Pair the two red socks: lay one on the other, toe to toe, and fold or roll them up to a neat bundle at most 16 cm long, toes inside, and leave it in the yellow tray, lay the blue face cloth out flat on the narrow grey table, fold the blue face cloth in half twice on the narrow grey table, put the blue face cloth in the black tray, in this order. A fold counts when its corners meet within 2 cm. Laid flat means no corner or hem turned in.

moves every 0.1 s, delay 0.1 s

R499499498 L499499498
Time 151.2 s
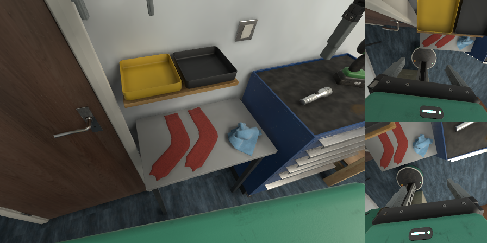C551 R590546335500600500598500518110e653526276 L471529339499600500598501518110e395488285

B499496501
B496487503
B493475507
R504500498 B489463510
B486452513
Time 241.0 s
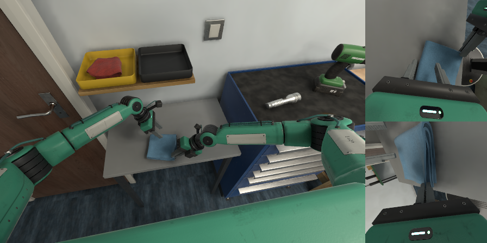C551 R489675341430571496571570504003e610601320 L475669369546589500510495401048e392607295

R496496499500500500509
R498496499
R500496499500500500511
R505496499
R510496500500500500506
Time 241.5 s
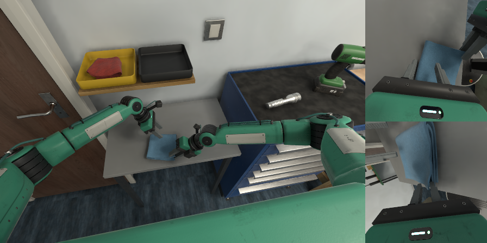C551 R488674341430571496571570504021e610600321 L475669369546589500510495401048e392607295

R515494501
R517493502501500500503
R516493502
R511495501
R506497501
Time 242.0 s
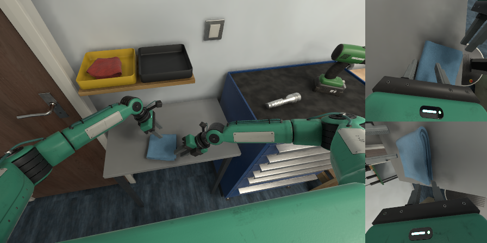C551 R495672342430571496571570504030e616597319 L475669369546589500510495401048e392607295

hold
hold
hold
L501505501499504501500
L502511504498508501500
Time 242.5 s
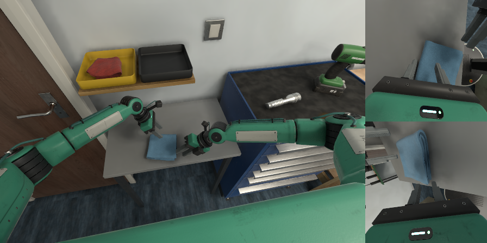C551 R497671343430571496571570504030e617597318 L475669369546589500510495401048e392607295

L503517504497509501500
L502520503498507501500
L501518501499504501500
L499513499500501501490
L499507496
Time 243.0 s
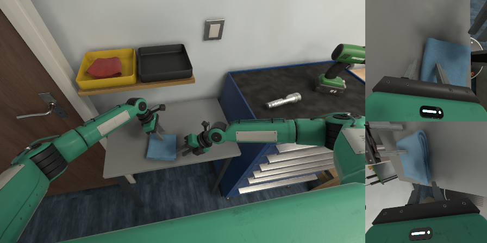C551 R497671343430571496571570504030e617597318 L476678371544589491498491400047e401609299

L499502494501500500485
L499500492
L499500491500500500490
L500500490500500500490
L500501491500500500493
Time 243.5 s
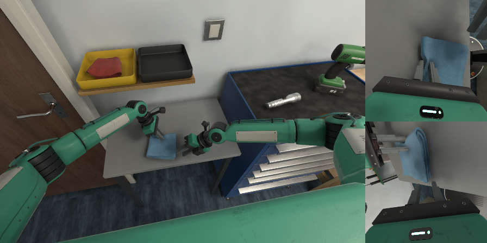C551 R497671343430571496571570504030e617597318 L476679368544589492498492400014e399610298

L500500493
L499500496500500500497
L499501497
L500501498
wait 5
R505498498 L500496496501499500500
